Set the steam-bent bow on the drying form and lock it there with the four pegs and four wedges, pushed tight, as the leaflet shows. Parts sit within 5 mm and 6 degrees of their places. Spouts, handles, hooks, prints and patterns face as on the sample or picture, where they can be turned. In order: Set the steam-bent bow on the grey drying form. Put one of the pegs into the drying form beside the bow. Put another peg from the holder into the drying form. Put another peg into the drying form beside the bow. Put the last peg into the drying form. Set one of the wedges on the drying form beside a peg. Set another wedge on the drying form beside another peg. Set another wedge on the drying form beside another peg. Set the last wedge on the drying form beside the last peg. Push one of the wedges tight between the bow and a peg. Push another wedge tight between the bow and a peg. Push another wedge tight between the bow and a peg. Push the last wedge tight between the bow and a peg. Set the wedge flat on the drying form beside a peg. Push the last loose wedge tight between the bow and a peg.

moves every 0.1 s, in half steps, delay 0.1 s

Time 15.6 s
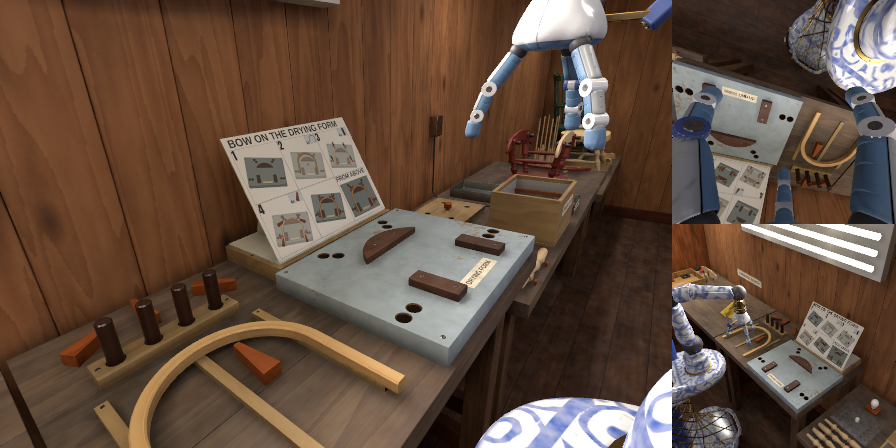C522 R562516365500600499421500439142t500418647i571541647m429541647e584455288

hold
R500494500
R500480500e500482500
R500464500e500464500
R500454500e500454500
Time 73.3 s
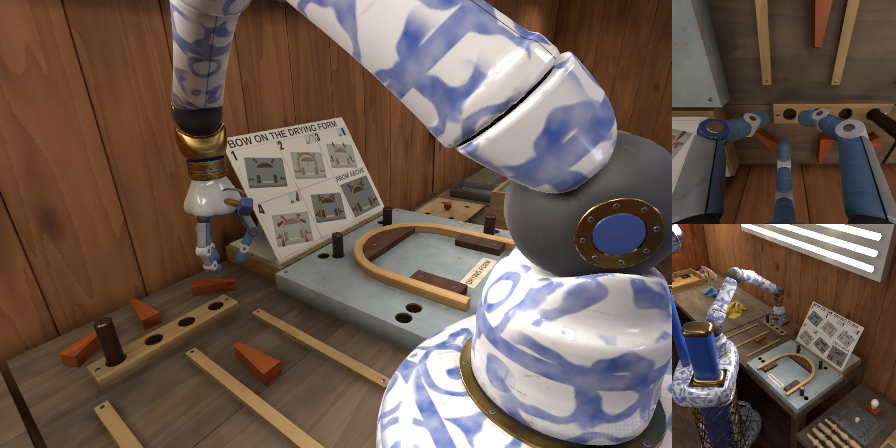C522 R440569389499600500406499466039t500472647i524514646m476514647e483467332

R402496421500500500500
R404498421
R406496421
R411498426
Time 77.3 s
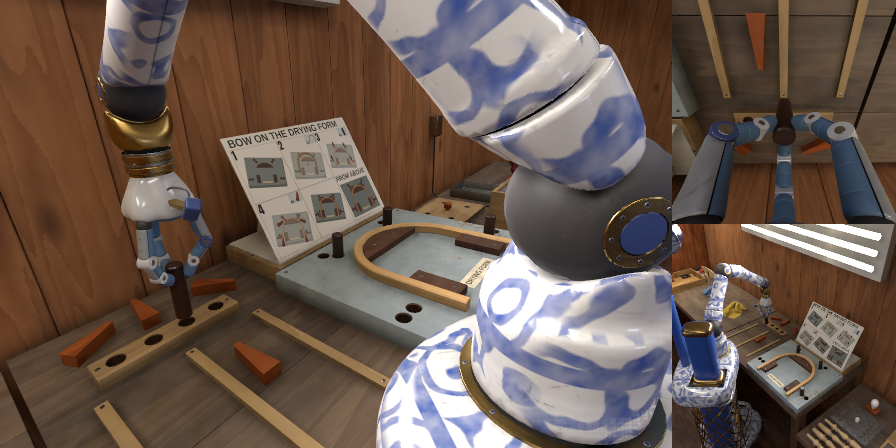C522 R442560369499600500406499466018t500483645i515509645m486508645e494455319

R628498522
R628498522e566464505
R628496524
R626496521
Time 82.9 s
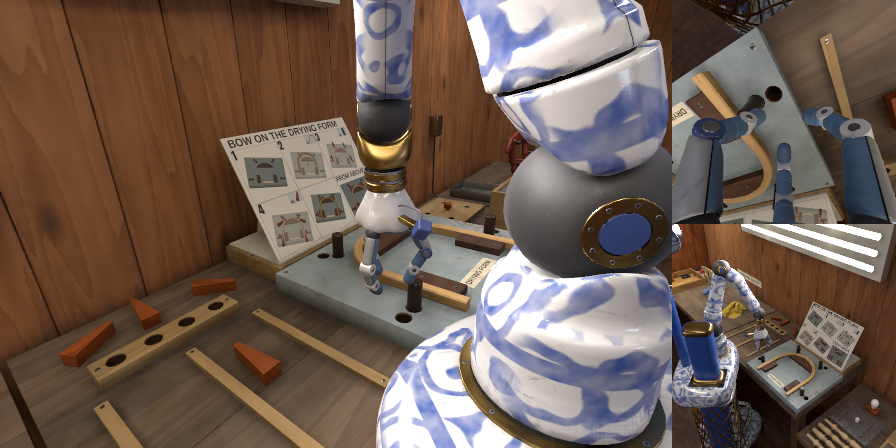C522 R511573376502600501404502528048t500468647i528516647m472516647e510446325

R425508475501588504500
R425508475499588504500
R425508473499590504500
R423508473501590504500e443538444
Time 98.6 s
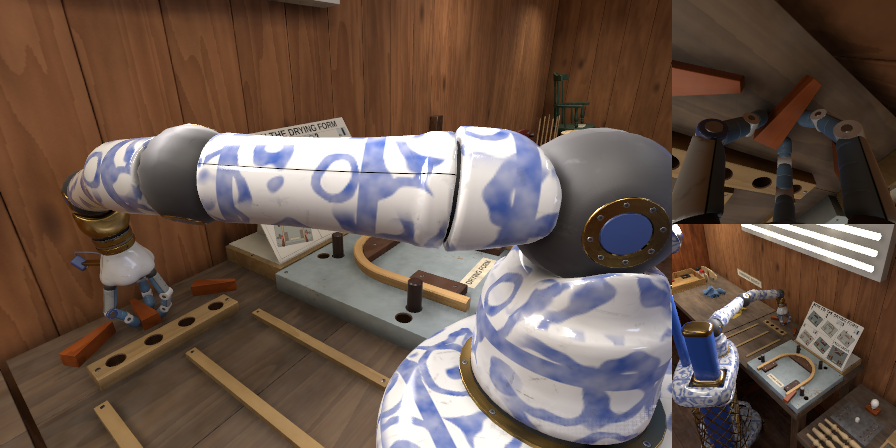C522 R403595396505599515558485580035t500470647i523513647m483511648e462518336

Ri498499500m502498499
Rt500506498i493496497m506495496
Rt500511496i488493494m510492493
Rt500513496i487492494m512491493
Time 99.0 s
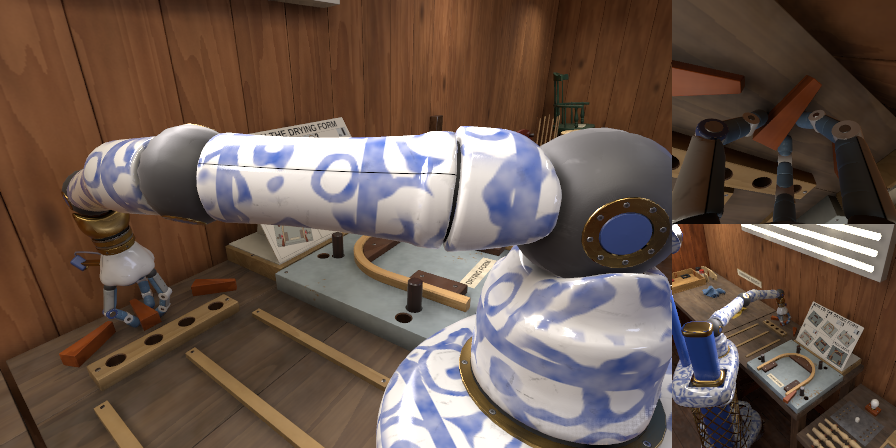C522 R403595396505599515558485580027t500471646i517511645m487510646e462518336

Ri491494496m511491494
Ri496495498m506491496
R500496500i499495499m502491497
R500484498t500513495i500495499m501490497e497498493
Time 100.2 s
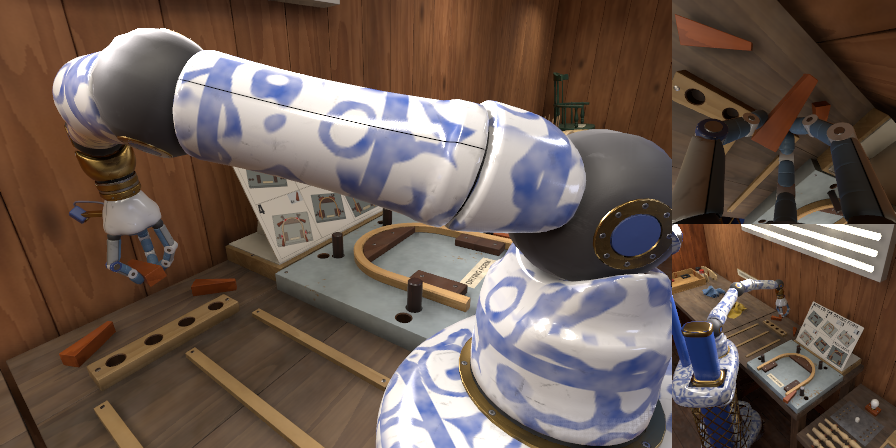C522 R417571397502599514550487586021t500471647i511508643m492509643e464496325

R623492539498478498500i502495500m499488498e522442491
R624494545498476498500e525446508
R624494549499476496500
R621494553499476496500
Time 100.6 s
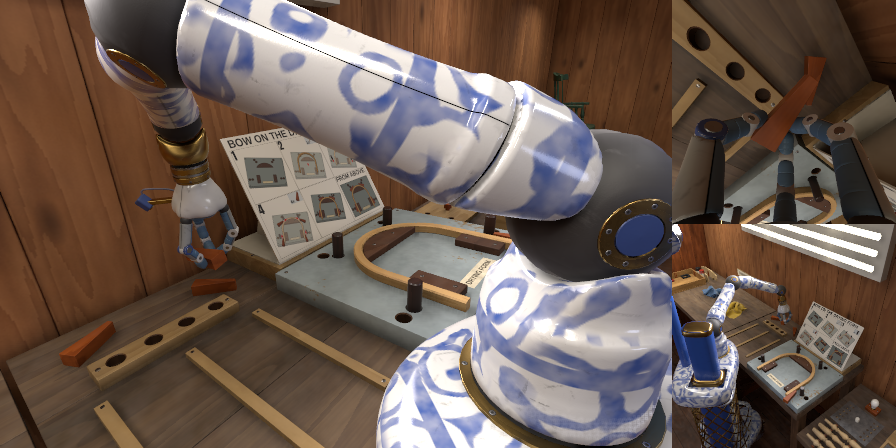C522 R443570406500599513534488593021t500470647i512508643m491508644e470483325

R618494558496478497500t500514495i502494500m500489498
R615494564496478497500
R614494568498476498500e534478565
R610494569498476500500e535486567
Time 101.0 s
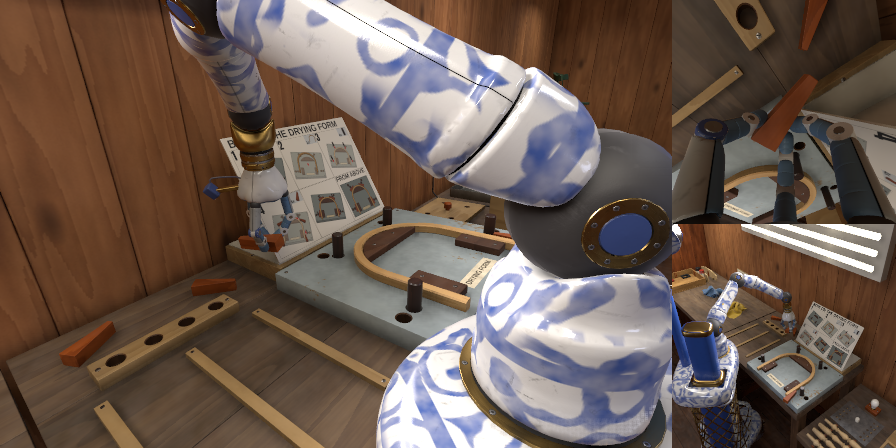C522 R467569419499599510518490598022t500470647i513508644m492508644e478476338

R607494573498478500500
R605494577500478500500
R604494578500476500500
R603494576498478500500
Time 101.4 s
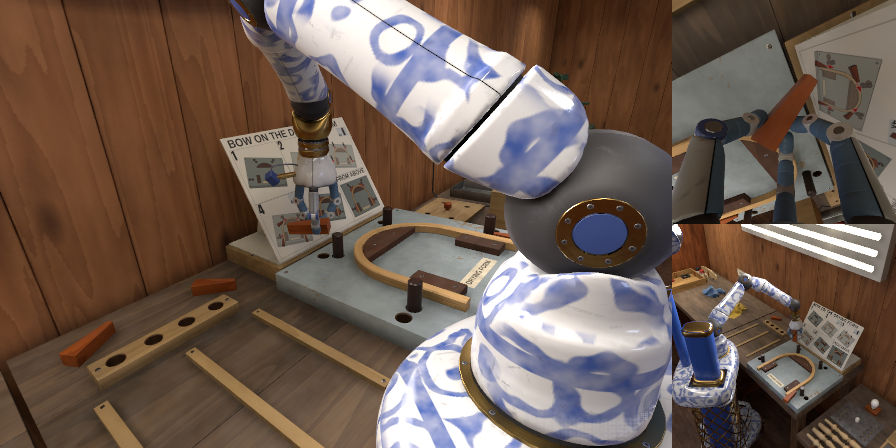C522 R490568435496600509501491600022t500470647i513508644m492508644e487474354

R607494577498478500500
R605496577500478500500e554520576
R605494577500476500500e558526575
R605496577500476500500e569532574
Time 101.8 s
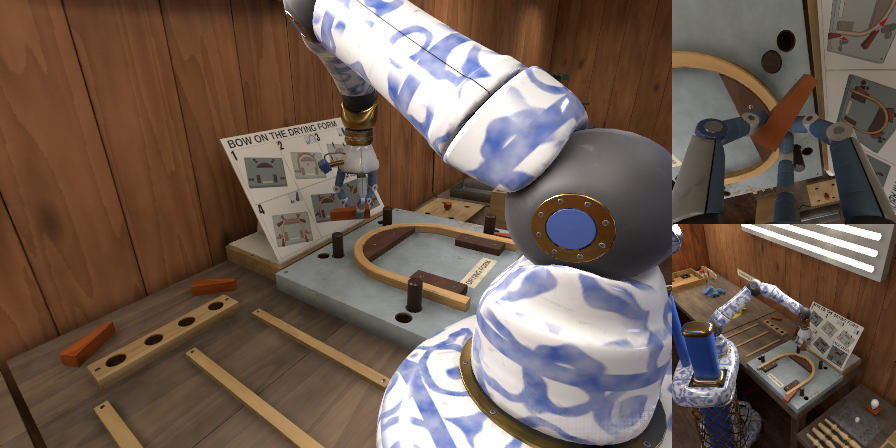C522 R512567451495600507484493598022t500470647i513508644m492508644e500478371

R605496577500478500500
R605494577502478502500
R603496576502476502500t500515495i502494499m499490498
R595504573502478502500
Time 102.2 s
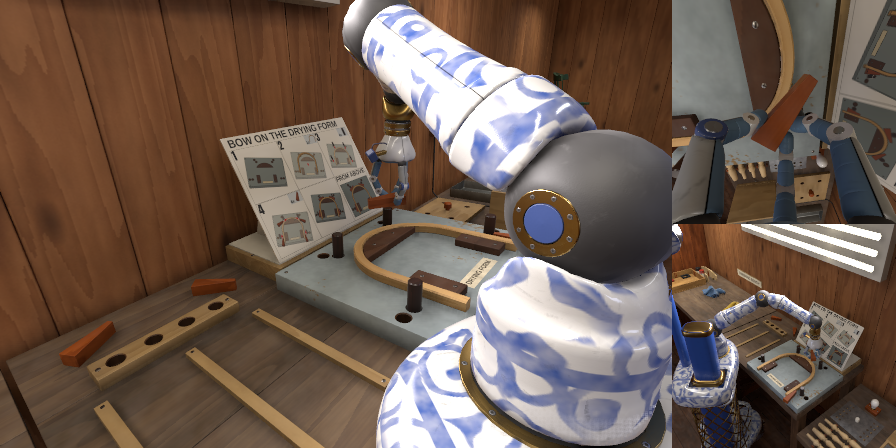C522 R534566467493600505467493594022t500470647i513508644m492508644e518488387

R582516565500482502500
R559538548502486502500
R533556530502492500500
R511552516502496500500
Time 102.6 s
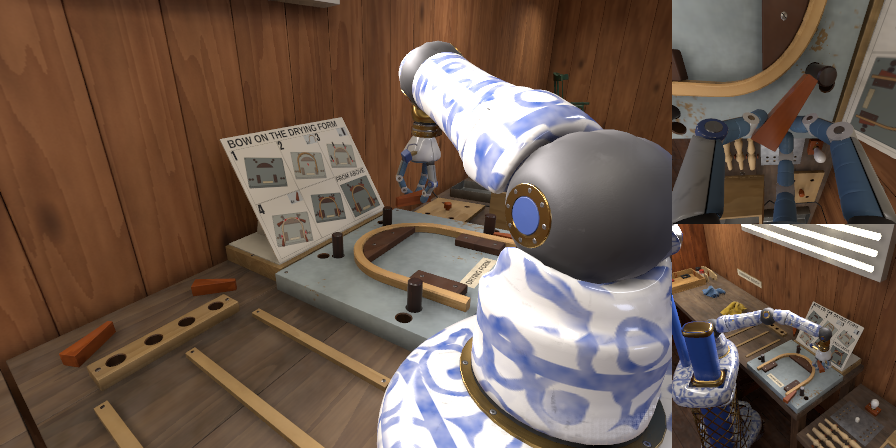C522 R548573477492600504458493590022t500470647i513508644m492508644e535503396

R501540508
R497522504
hold
hold
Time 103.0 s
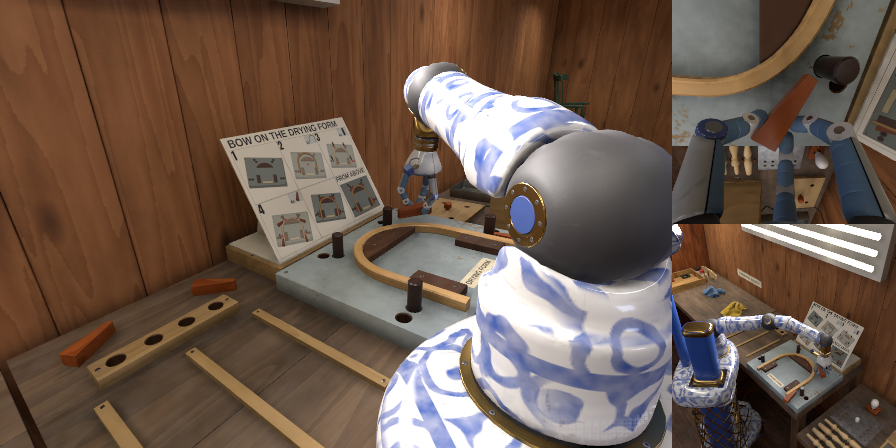C522 R548579479491600504457492590022t500470647i513508644m492508644e537507397

hold
hold
R491506494498500502500
R485514491494498501500
R483524491494498501500
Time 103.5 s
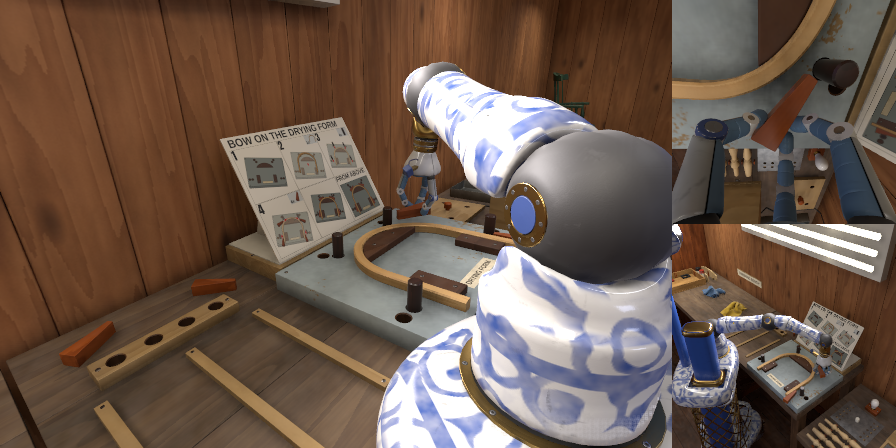C522 R546580478491600502457494590022t500470647i513508644m492508644e536508397

R487530494494498501500
R492524497
R498518498
R500506500500500502500
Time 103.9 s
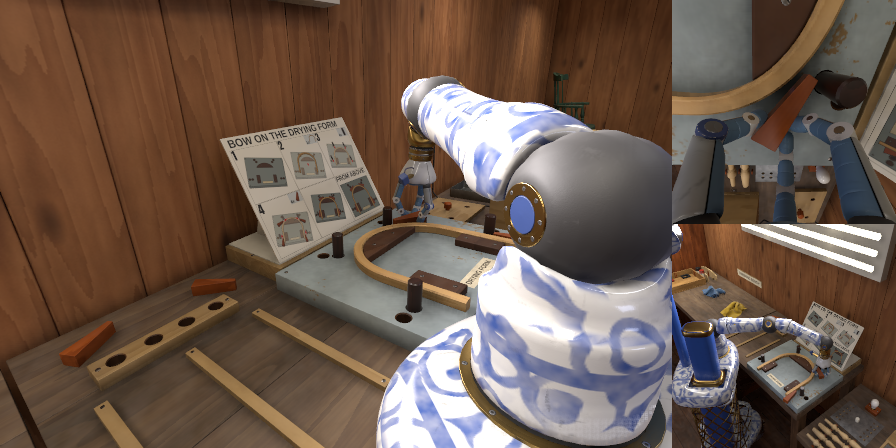C522 R544585477490600499456496590022t500470647i513508644m492508644e537512398

R500502500
hold
hold
R500498500t500511496i501497499m499493498
R500496500t500504499i500498500m500497500
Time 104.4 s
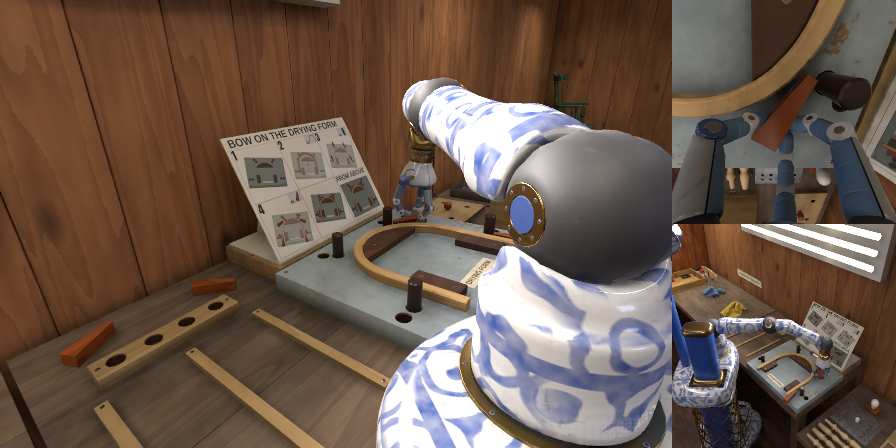C522 R544586477490599499456496590022t500470647i513508644m492508644e537512398

Rt500499500i501500500m499500500
Rt500499500i501500500m499500500
Rt500499500i502501500m498501500
Rt500498499i503501500m497501500
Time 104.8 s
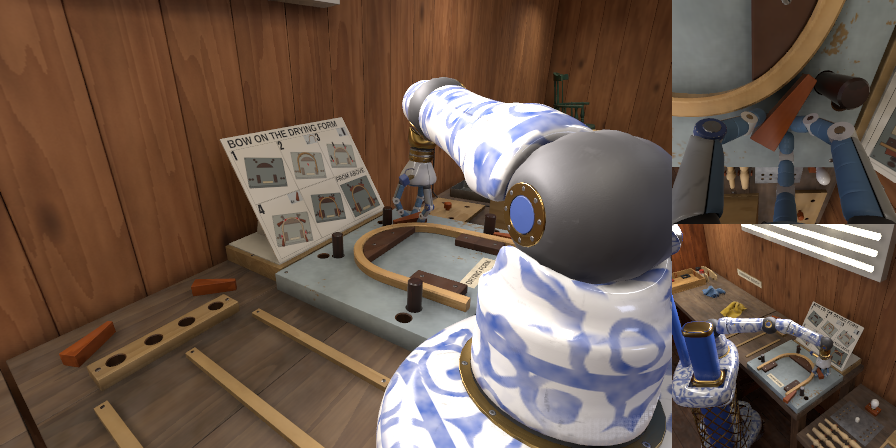C522 R544585477490599499456496590025t500468647i514508644m491509644e537512398

Rt500496500i507504501m493503501
Rt500497500i509505502m487505502
R500498500t500499500i508505502m487505502
R502486500t500499500i508504502m488505501
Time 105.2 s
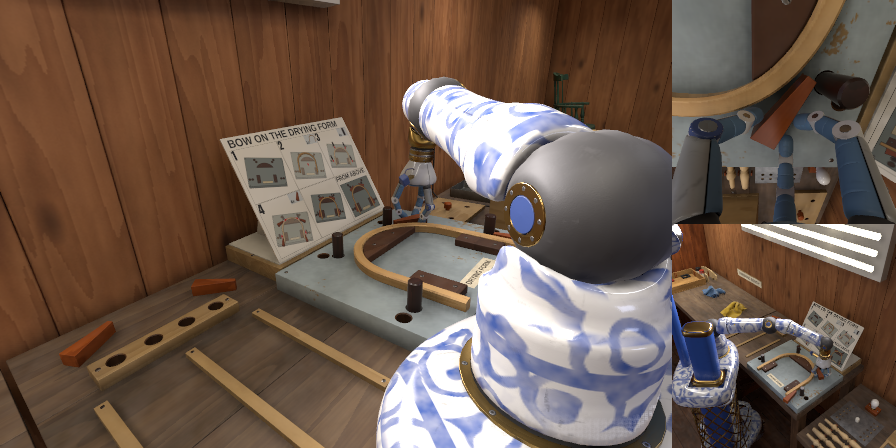C522 R544585477490599499456496590039t500464647i521512645m482513646e537512398

R502468498t500500499
R499446494502500500500t500502500
R492430488502502500500t500503500i502501500
R472436473500504498500t500503500m499500500e445434477
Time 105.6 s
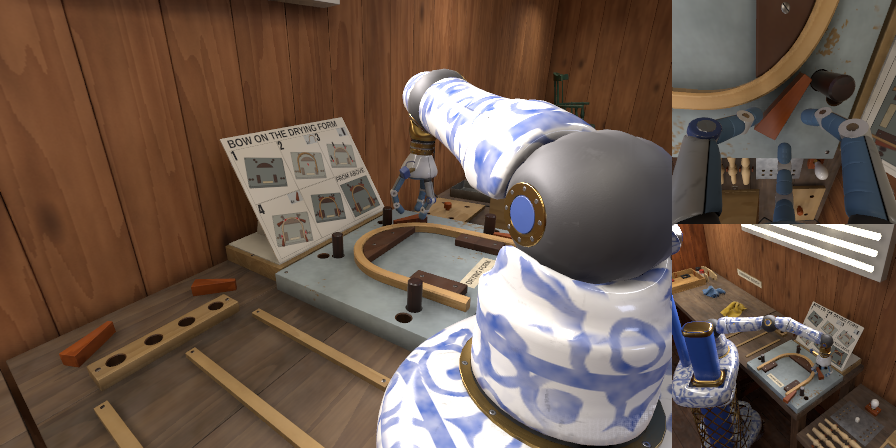C522 R544577476489599500456495590049t500465647i527515647m473517646e535504396

R448458457498506498500
R421478440498510498500
R406494429498512498500
R401500424499512496500
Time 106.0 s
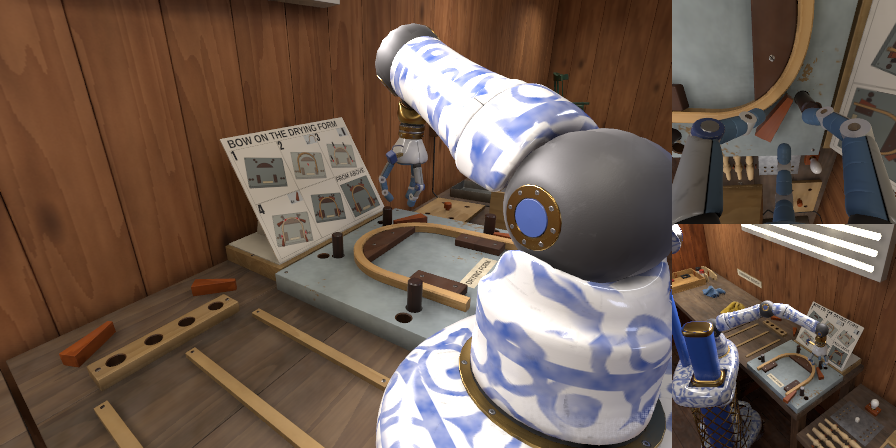C522 R532569466490599501461495592049t500467646i528516646m472516646e517489387

R397500424497512495500
R397500424496514497500e420466434
R399502424496514497500
R399502424498512498500
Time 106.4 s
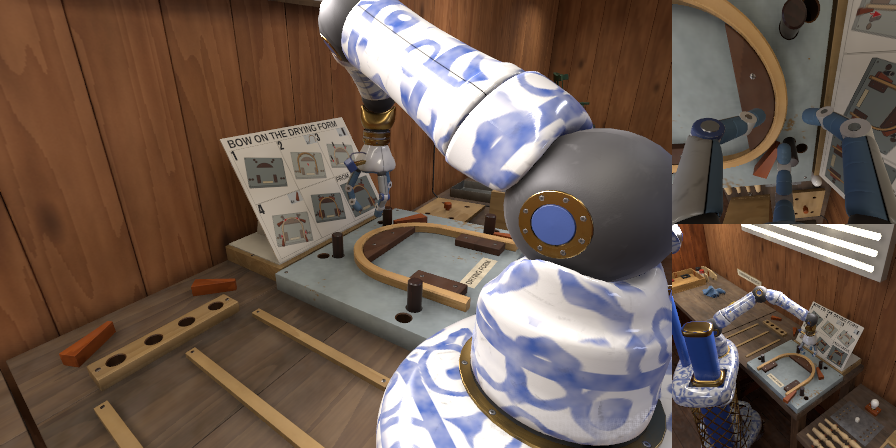C522 R510570450492600501470497595049t500467646i528516646m472516646e500480372

R397500424498512498500
R397500424498512498500
R397500424496512497500e449492429
R399500426498512498500e451498431
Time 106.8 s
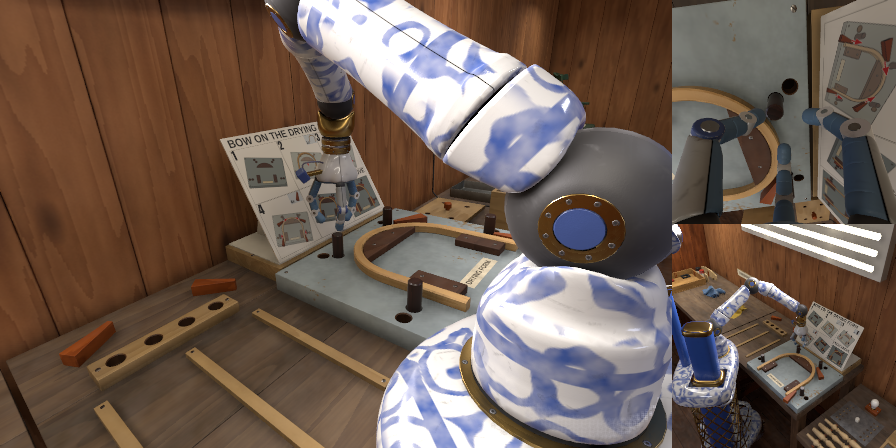C522 R489570434495600501479498598049t500467646i528516646m472516646e488476357

R399502426498512498500
R394502429498514498500
R391502437498514498500
R385500450498514500500
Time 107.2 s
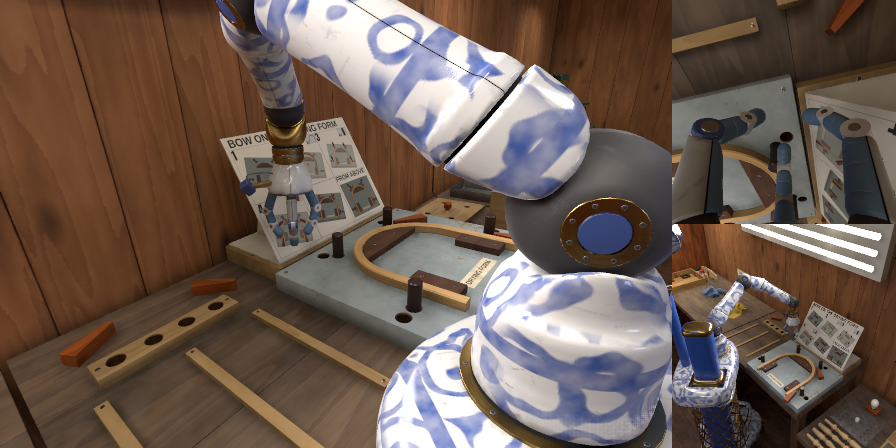C522 R466570419497600501489499599049t500467646i528516646m472516646e479476343

R380502468498514500500
R379502494498514498500e465562504
R380504516500512498500e468580531
R391512530500510500500
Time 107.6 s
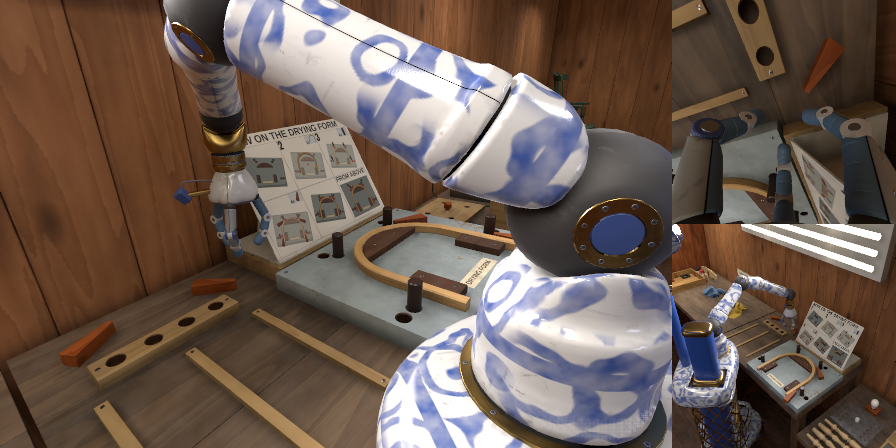C522 R441570414500600500499500600049t500467646i528516646m472516646e472489343

R405524537500510502500
R436546532500508502500
R462560520500504502500
R482554511
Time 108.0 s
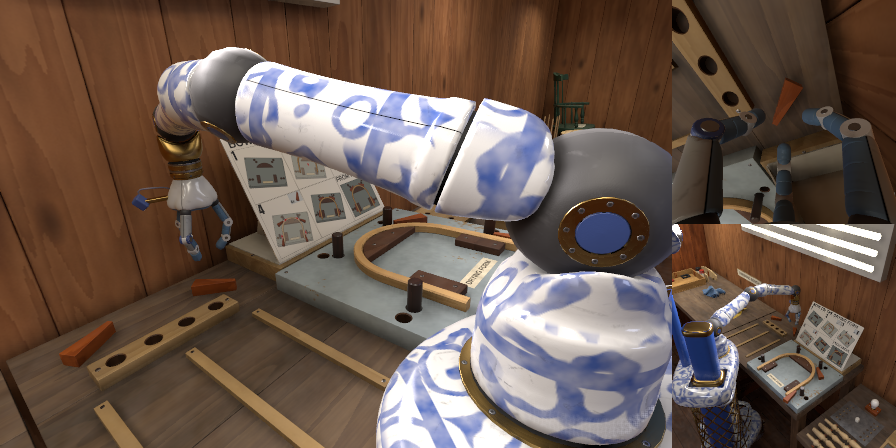C522 R424577420501600500506500600049t500467646i528516646m472516646e472507357

R493540507
R499522504
hold
hold
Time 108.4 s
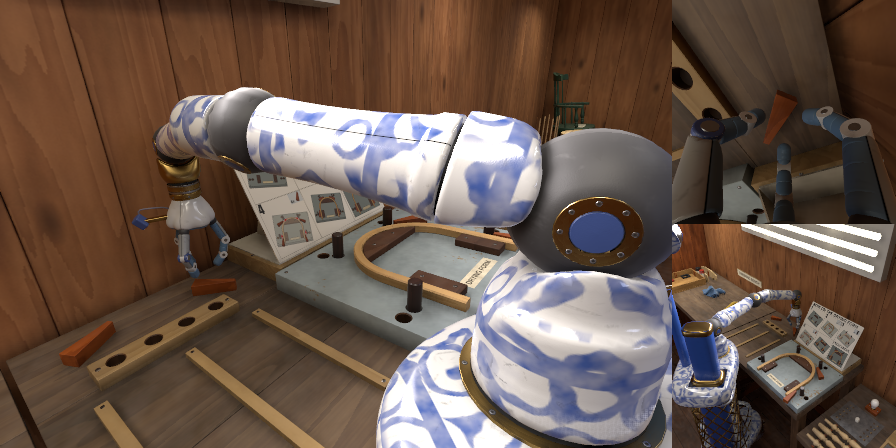C522 R422585421500600500506500600049t500467646i528516646m472516646e473511358

R500500500
hold
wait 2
R502510502
R502524502
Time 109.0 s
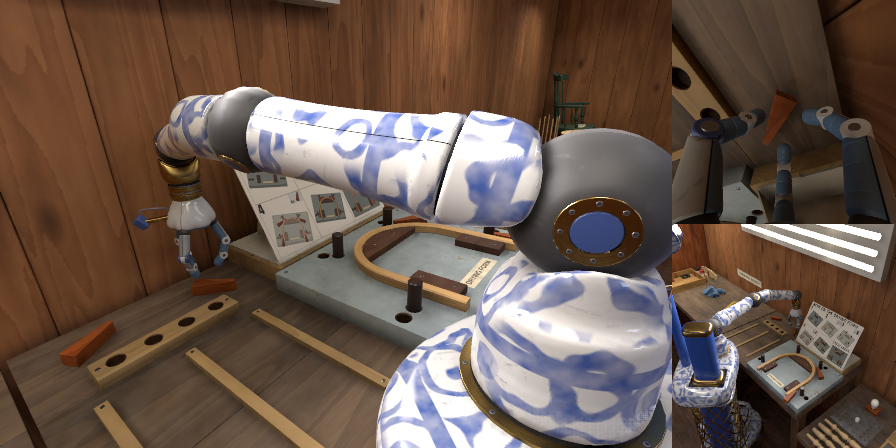C522 R422585421500600500506500600049t500467646i528516646m472516646e473511358

R502536502500502498500
R500538502
R500536502500500500500
R500530500t500502500i498499500m502499500
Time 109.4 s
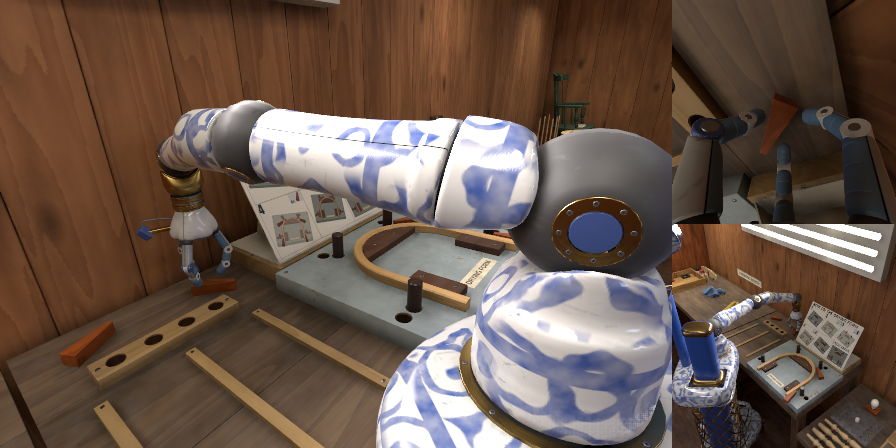C522 R422592422501600500507500600049t500467646i528516646m472516646e473516360

R500518498t500505500i496498500m504498500
R500508498i496498500
R500502500t500505500i496498500m504498500
Rt500505500i496498500m504497500
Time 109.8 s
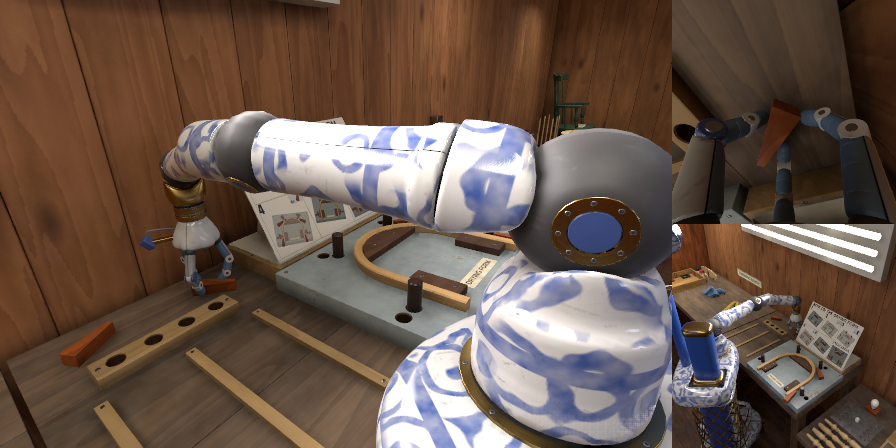C522 R422596421501600500506500600041t500472646i525514647m475515646e473518360

Rt500499500i496497500m504497500
R500500500t500502499i498498499m501499499
Rt500507497i494496497m506496497
Rt500512496i490493495m510494495
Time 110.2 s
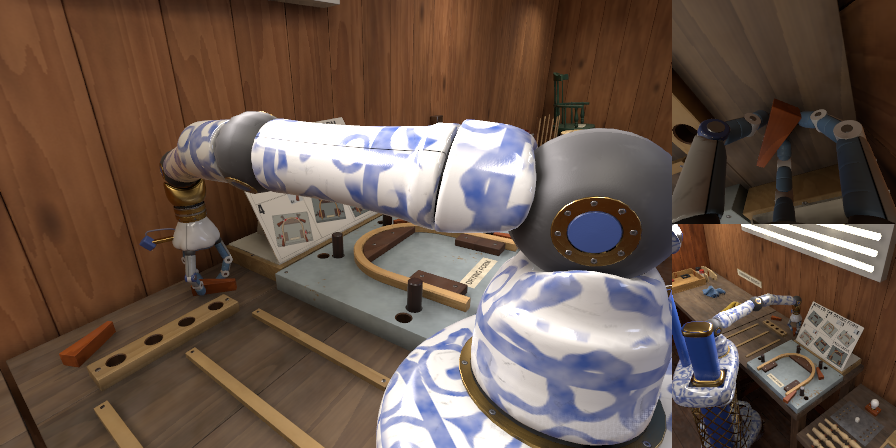C522 R422596422501600500506500600036t500472647i522513646m478513646e473518360

Rt500513496i490492495m511492495
Rm507492496
Rt500513495i497492498m503492498
Rt500512495m502492498
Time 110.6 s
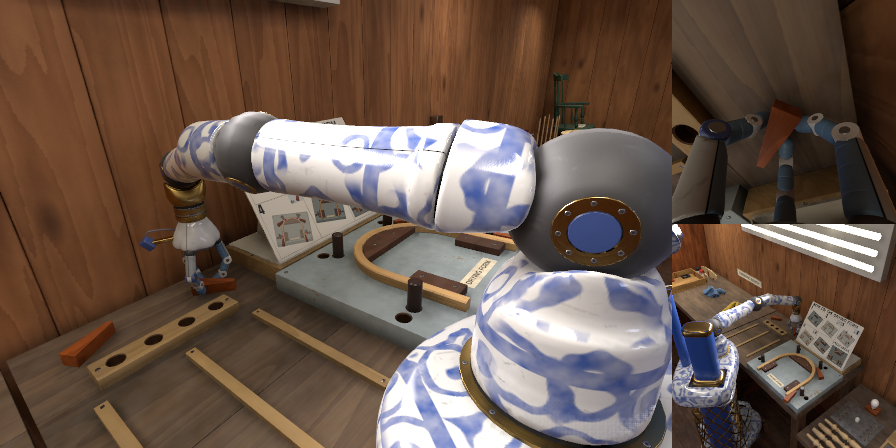C522 R422596422501600500506500600028t500474647i516512644m485512644e473518360

R500496500i498491498
R500484500
R502466500i499490497m501491498
R509440495500496500500
